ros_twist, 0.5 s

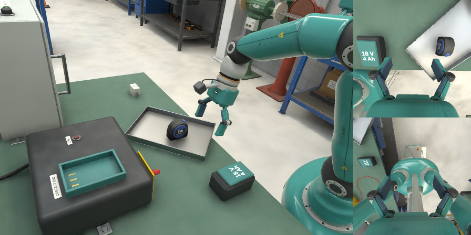R 303 16 382, 0 0 -100, 0 -100 0, 96. L 382 375 127, 1 24 -97, 100 -1 1, 92. Camera -67 799 548, 69 -47 -56, -50 -86 10

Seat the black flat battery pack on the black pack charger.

right_twist: {linear: {x: -0.001, y: 0.000, z: 0.000}, angular: {x: 0.00, y: 0.00, z: 0.00}}
right_gripper: {position: 0.096}
left_twist: {linear: {x: -0.226, y: -0.015, z: -0.014}, angular: {x: -0.07, y: 0.00, z: 0.01}}
left_gripper: {position: 0.092}
